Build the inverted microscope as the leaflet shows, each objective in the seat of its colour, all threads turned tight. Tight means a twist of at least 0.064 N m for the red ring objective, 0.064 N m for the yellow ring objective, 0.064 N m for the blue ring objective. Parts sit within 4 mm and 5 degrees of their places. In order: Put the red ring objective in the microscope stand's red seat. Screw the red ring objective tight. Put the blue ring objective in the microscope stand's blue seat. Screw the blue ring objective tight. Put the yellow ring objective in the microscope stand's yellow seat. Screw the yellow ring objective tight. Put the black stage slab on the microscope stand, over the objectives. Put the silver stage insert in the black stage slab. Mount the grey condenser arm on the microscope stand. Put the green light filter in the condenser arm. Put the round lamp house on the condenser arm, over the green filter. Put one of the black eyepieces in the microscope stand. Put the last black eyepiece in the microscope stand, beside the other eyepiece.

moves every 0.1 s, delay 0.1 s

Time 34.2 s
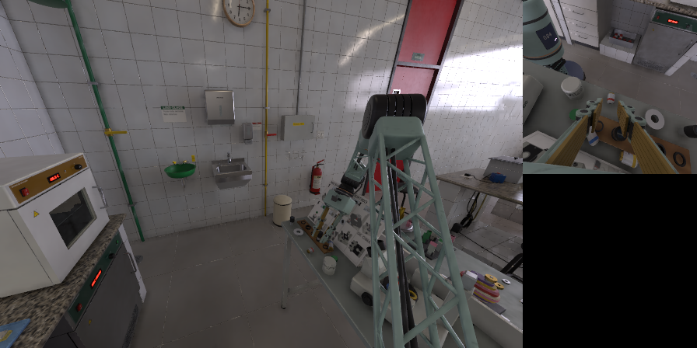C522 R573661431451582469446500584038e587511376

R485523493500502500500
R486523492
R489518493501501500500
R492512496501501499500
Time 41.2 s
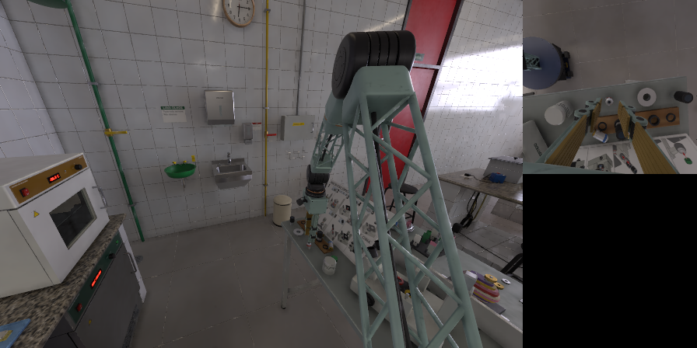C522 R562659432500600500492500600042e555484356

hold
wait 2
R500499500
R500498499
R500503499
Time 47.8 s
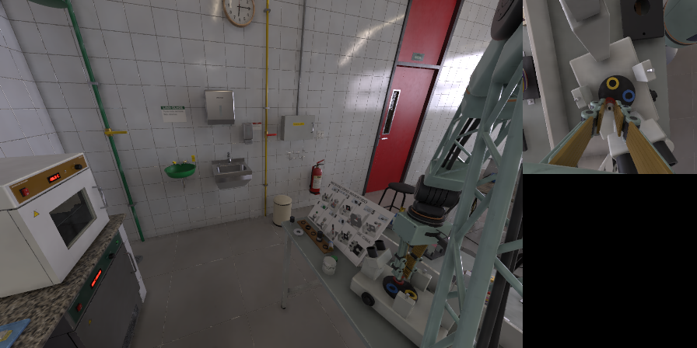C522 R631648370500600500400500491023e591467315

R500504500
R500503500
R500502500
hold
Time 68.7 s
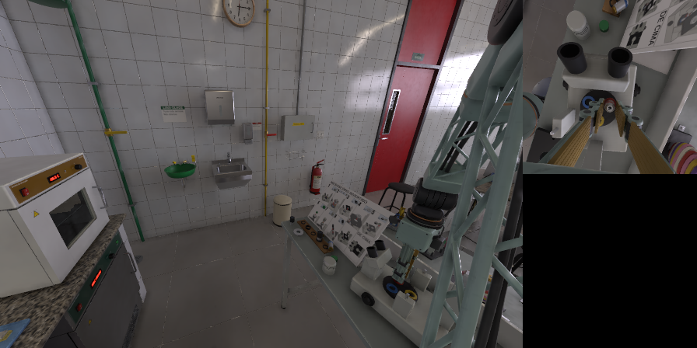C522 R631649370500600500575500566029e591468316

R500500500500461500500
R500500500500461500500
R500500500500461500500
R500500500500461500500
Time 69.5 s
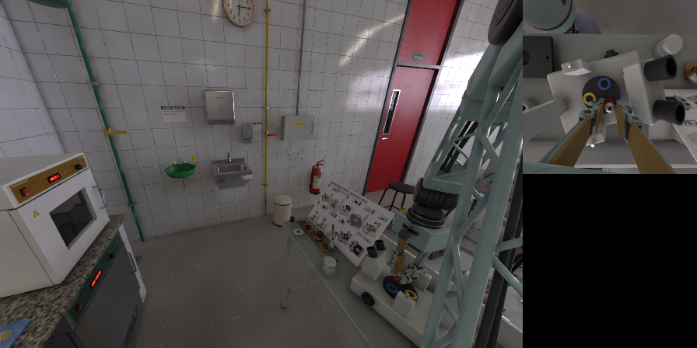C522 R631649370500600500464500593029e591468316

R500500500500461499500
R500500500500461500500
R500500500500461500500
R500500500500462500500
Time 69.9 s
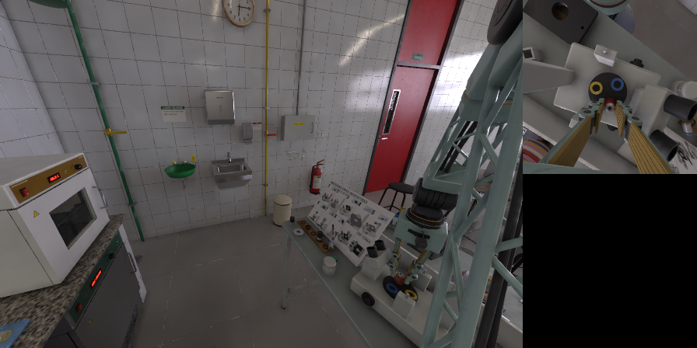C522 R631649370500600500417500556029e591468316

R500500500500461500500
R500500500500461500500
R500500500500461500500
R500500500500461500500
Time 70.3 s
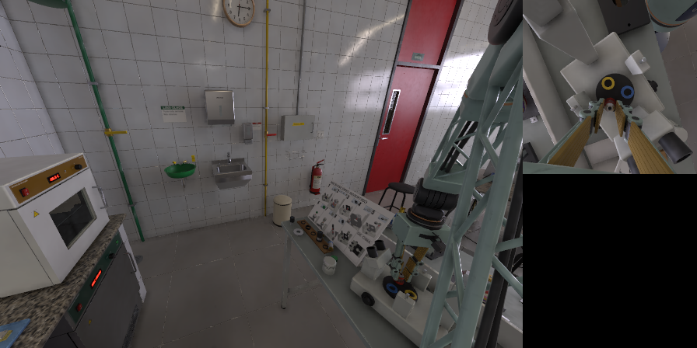C522 R631649370500600500400500499029e591468316

R500500500500461500500
R500500500500461499500
R500500500500461499500
R500500500500461500500
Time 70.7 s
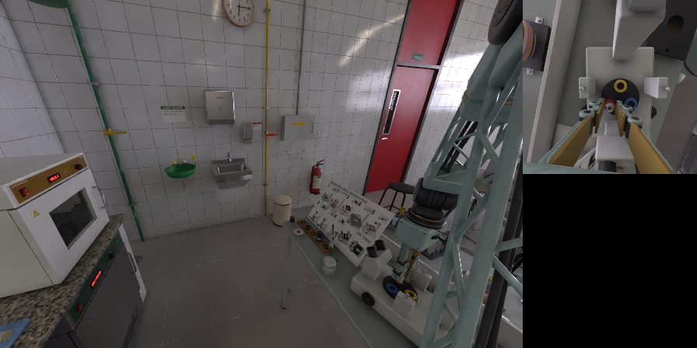C522 R631649370500600500419500442029e591468316

R500500499500461500500
R500500500500462500500
R500499500500461500500
R500500500500461500500
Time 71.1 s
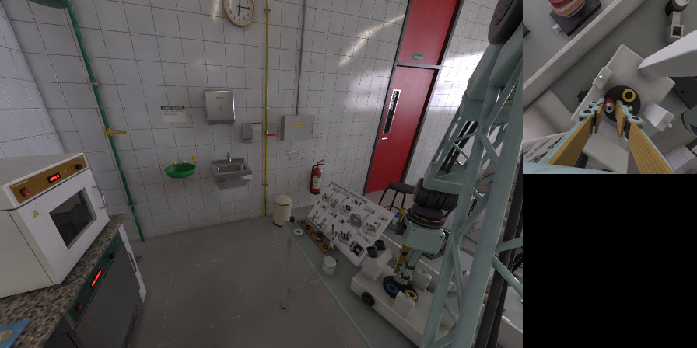C522 R631649370500600500466500406029e591468316

R500500500500461500500
R500500500500462500500
R500500500500468500500
R500500500500477500486
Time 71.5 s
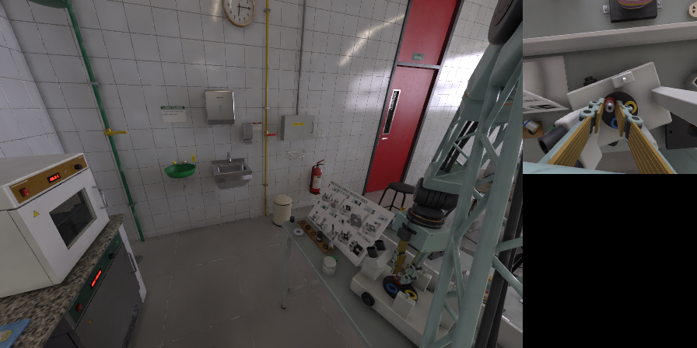C522 R631649370500600500524500403029e591468316

R500500500500487500500
R500500500500493500500
hold
R500500500500499500500
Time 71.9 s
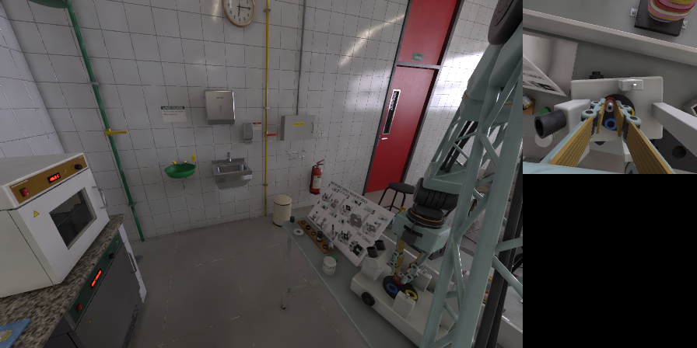C522 R631649370500600500542500409023e591468316

hold
hold
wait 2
R500500500500518500500
R500500500500535500500
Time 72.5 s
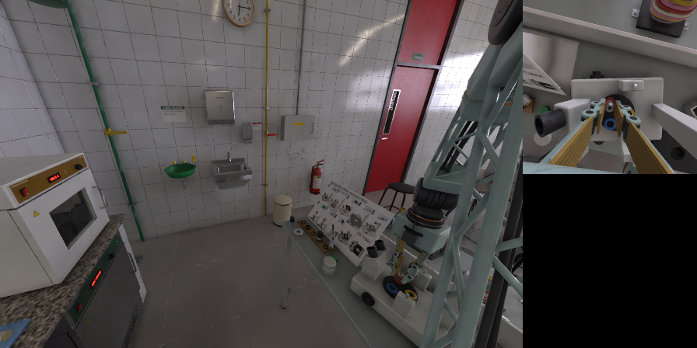C522 R631649370500600500532500405022e591468316

R500500500500539500500
R500500500500539500500
R500500500500540500500
R500500500500540500500
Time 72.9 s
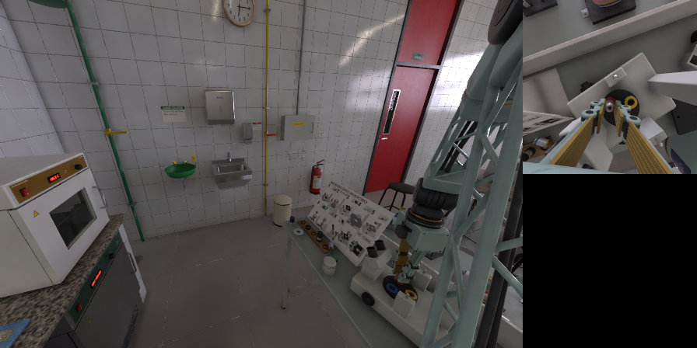C522 R631649370500600500472500404022e591468316

R500500499500540500500
R500500499500540500500
R500500499500539500500
R500500499500539500500
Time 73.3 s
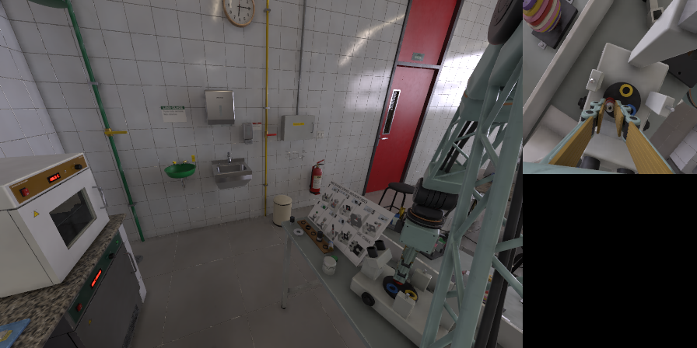C522 R631649370500600500421500438022e591468316

R500500499500540500500
R500500499500540500500
R500500499500540500500
R500500499500540500500
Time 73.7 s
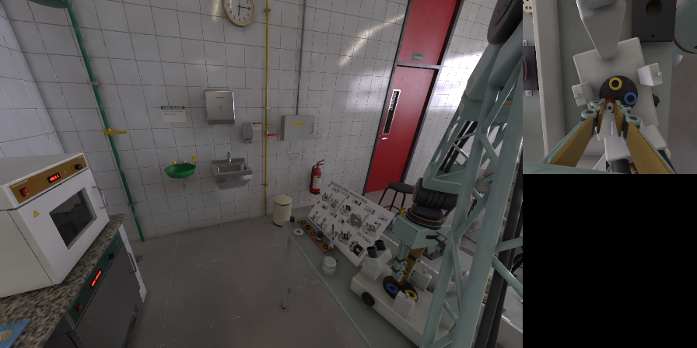C522 R631649370500600500400500496022e591468316

R500500499500539500500
R500500499500539501500
R500500499500540501500
R500500499500540500500
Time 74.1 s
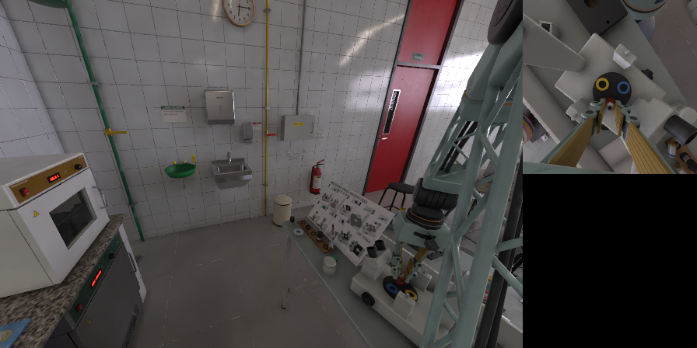C522 R632649370500600500416500554022e591468316

R500500499500540500500
R500500499500540501500
R500500499500539501500
R499500499500539500500
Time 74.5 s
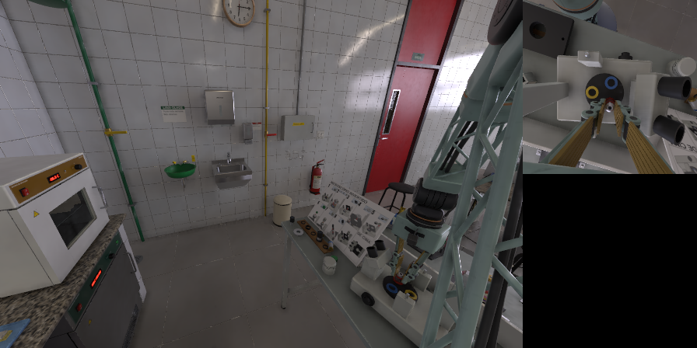C522 R632649370500600500463500593022e591468316

R499500499500540500500
R499500499500540501500
R500500500500539501500
R499500500500540500500
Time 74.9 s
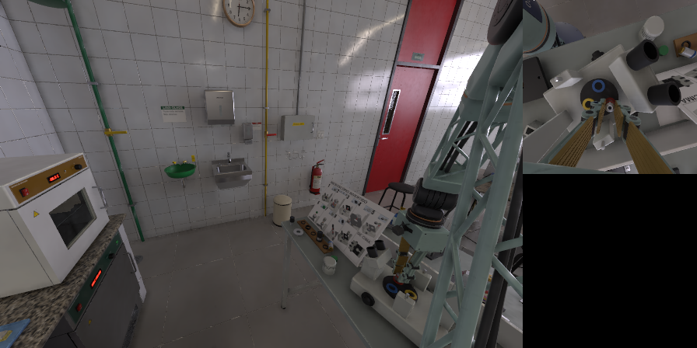C522 R632650370500600500524500597022e591468316

R499500500500540500500
R499500500500540501500
R500500500501539501500
R500500500500540500500
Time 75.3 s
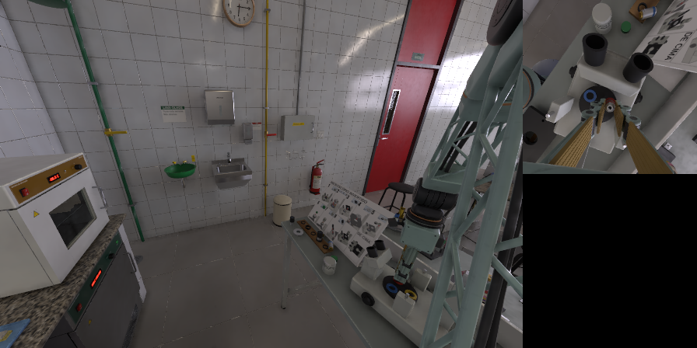C522 R632650370500600500576500566022e591468316

R500500500500541500500
R500500500500539500500
R500500500500531500500
R500500500500522500500
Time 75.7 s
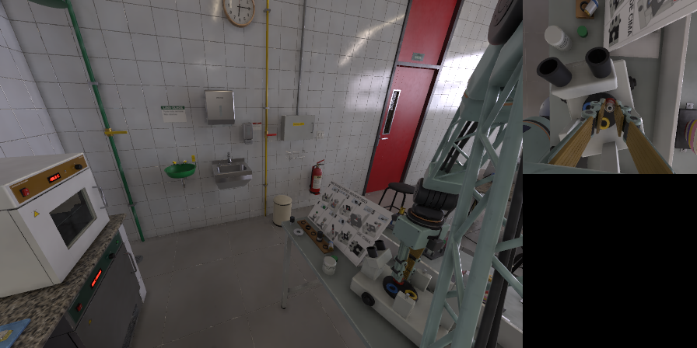C522 R632650370500600500599500515023e591468316

R500500500500511500500
hold
hold
R500499500500513500500
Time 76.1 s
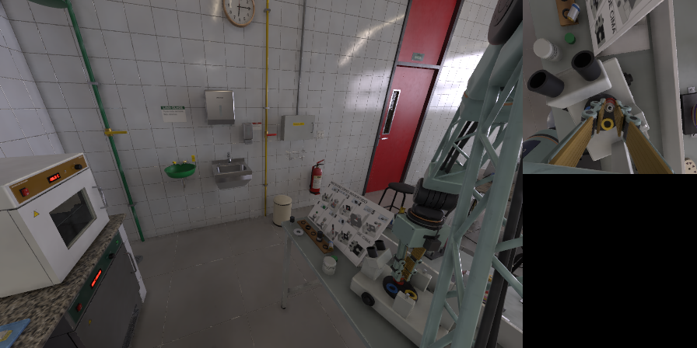C522 R631650370500600500600500506023e591468316

R500499500500525500500
R500500500500523500500
R500500500500516500500
R500500500500509500500
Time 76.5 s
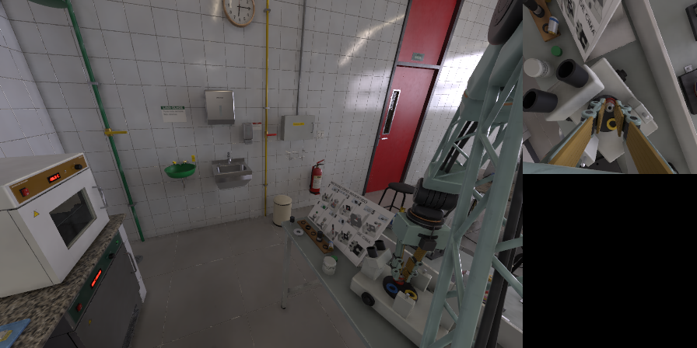C522 R631649370500600500597500475023e591468316

hold
hold
R500500500500500500510
R500500500500500500506
hold
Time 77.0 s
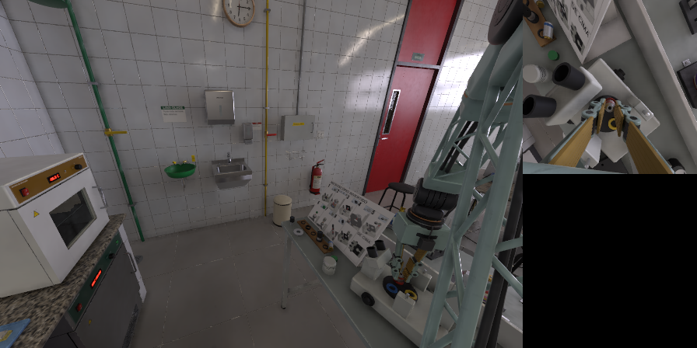C522 R631649370500600500596500473023e591468316

hold
hold
hold
R500495500
R500488500
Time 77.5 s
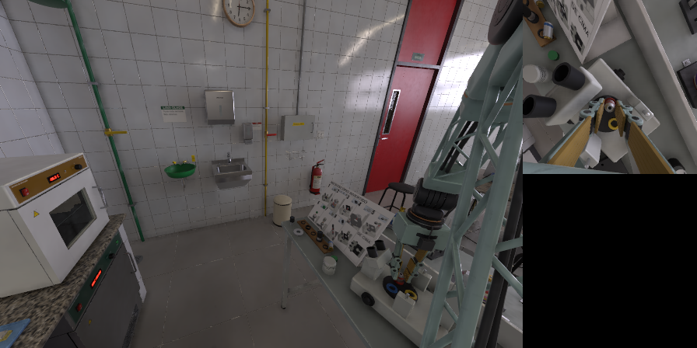C522 R631649370500600500596500472029e591467315

R500477500
R500469501
R502461503501501500500
R506457507502502499504
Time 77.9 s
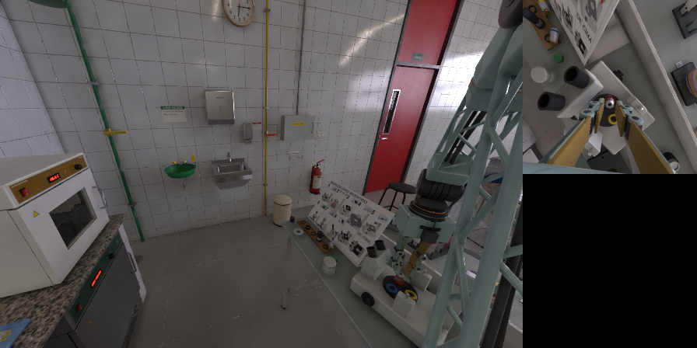C522 R632638371500600501596500472029e585462307

R511455514504502498500
R514456520505502498500
R517457524506503498500
R518459527507503497500
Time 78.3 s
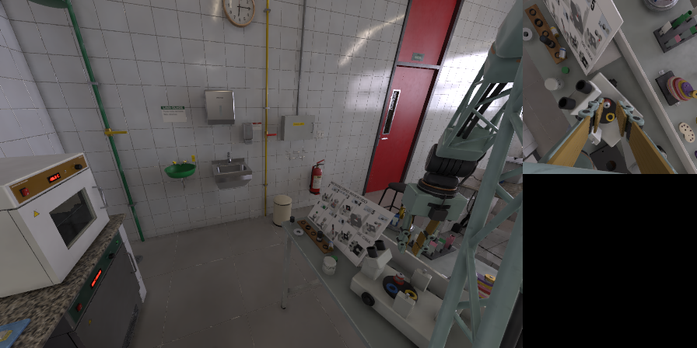C522 R636618377503600507595499469033e578458297

R515464529507502498500
R509471532507502499500
R501484537505501500500
R491495540503499502500
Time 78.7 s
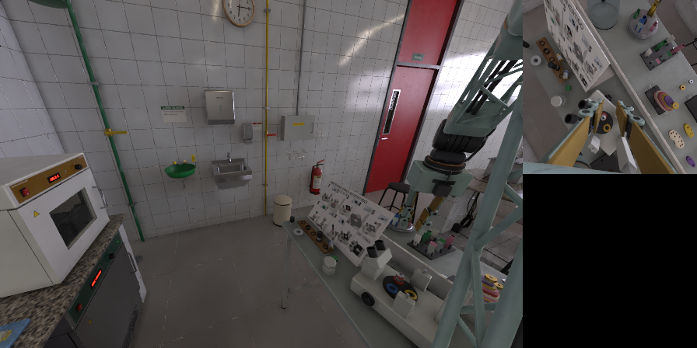C522 R641603391506598516594500465033e577458297

R484504544502498504500
R479509545502497505500
R476512546502497505500
R476513545501498506500
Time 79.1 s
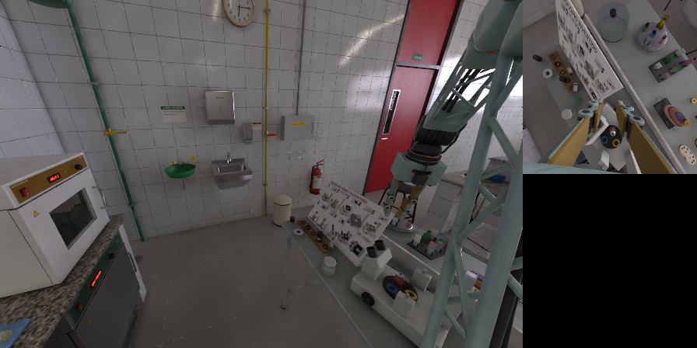C522 R633605410500599517595506468033e580463310

R476515542501498506500
R476520538501498506500
R474526529499498507500
R473533520498498507500
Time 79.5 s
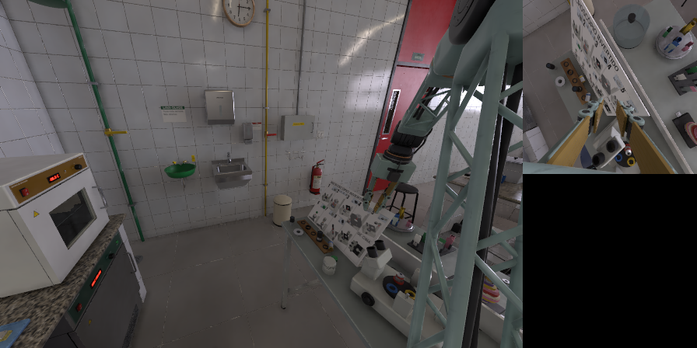C522 R622612427492599515595512471033e583470326

R472540512497498507500
R471543505495498507500
R472545504494498507500
R472545504494499506500
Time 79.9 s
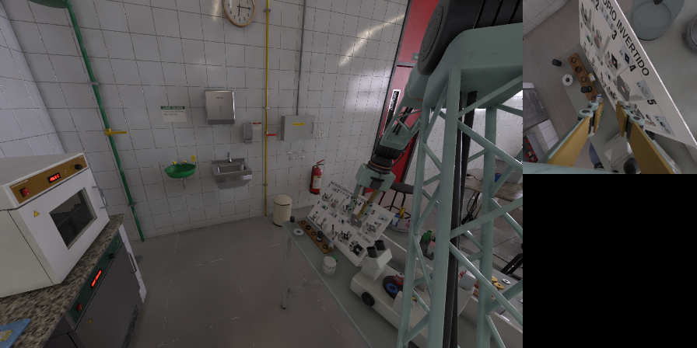C522 R610629431482598507594519472033e585479340

R474541503495499505500
R477537502496499505500
R484531501497499504500
R489524501
